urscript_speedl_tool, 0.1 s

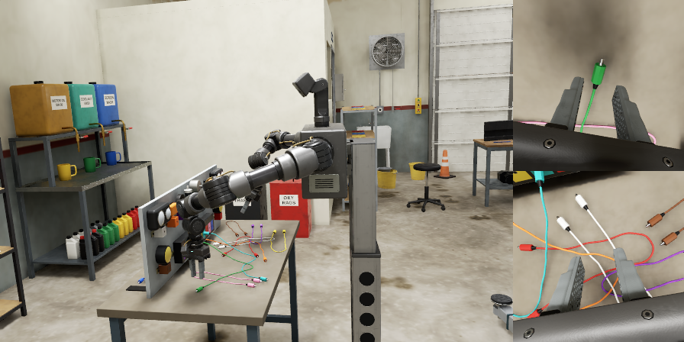R -98 600 2267, -49 87 8, 15 0 99, 33. L -274 710 1707, 0 100 0, -83 0 56, 33. Base. Camera 1584, -1 17 98, 100 5 0

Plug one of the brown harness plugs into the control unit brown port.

speedl(in_tool([0.000, 0.000, 0.000, 0.00, 0.00, 0.00]), a=5) # right
rq_move(177) # right
speedl(in_tool([-0.020, 0.008, 0.120, 0.00, 0.00, 0.00]), a=5) # left
rq_move(192) # left
set_base([0.000, 0.000, 0.00])
